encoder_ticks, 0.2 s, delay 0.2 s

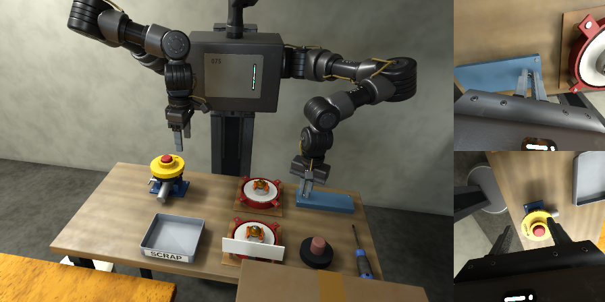R joints 125 23 -108 125 -68 24 -69, 420 -148 1051, 0 0 -100, 99 -16 0, 70. L joints 103 36 -115 117 -70 2 140, 465 249 895, 0 0 -100, -49 -87 0, 10. Torso joints 712. Base. Camera 1214 10 1552, -83 -2 -56, -4 100 2
3470,2305,822,3469,1270,2324,1261,70,3223,2452,742,3380,1252,2069,3643,10,712,0,0,2048

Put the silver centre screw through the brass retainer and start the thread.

3470,2305,822,3469,1270,2324,1262,70,3238,2456,749,3389,1244,2083,3649,0,712,0,0,2048
